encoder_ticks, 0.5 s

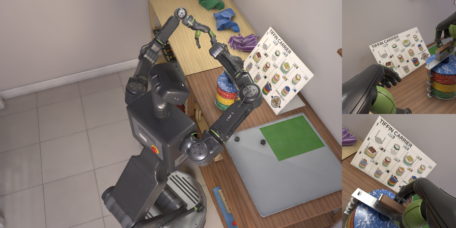R joints 112 3 -94 79 74 -98 98, 536 31 1066, 3 -1 -100, 90 -44 3, 15, tips 16 28 124, 24 58 125, 6 58 125, -10 43 56, -22 42 51. L joints 76 41 -33 58 97 -90 -19, 587 280 1069, -14 -44 -89, -77 62 -18, 60, tips 15 -9 125, 21 -85 125, 4 -84 125, -12 -85 122, -27 -87 109. Torso joints 368. Base. Camera -470 -662 2286, 38 47 -80, 74 -67 -4
3325,2083,974,2944,2892,937,3165,15,16,28,124,24,58,125,6,58,125,-10,43,56,-22,42,51,2908,2519,1667,2707,3153,1023,1829,60,15,-9,125,21,-85,125,4,-84,125,-12,-85,122,-27,-87,109,368,0,0,2048

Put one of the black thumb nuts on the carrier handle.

3323,2082,973,2945,2891,938,3166,30,15,24,124,24,69,125,6,70,125,-10,41,64,-21,39,58,2908,2519,1668,2707,3154,1022,1828,60,15,-9,124,21,-85,125,4,-85,125,-12,-86,122,-27,-86,109,368,0,0,2048
